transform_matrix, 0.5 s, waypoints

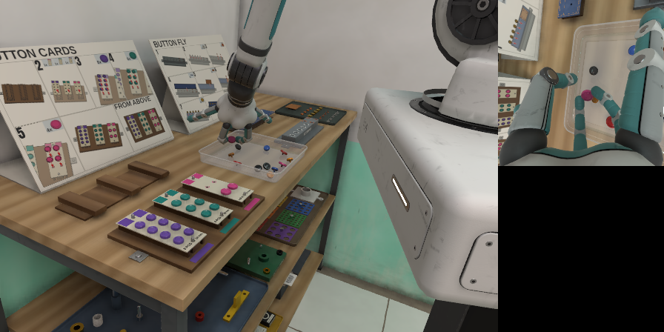R 413 -524 65, 19 -59 -78, -25 74 -62, 34, tips 0 -23 146, 107 -35 134, 17 19 147, -17 19 147, -108 -35 134. Base. Camera 264 410 393, 9 -91 -41, -99 -13 8
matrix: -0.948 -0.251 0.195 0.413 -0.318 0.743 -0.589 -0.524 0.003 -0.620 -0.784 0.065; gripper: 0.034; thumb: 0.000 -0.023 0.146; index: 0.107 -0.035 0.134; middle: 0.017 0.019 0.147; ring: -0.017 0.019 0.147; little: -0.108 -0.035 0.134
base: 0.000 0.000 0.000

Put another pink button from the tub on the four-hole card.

matrix: -0.997 -0.075 0.030 0.417 -0.081 0.922 -0.377 -0.346 0.001 -0.379 -0.926 0.074; gripper: 0.019; index: 0.107 -0.034 0.134; middle: 0.013 0.018 0.146; ring: -0.013 0.018 0.146
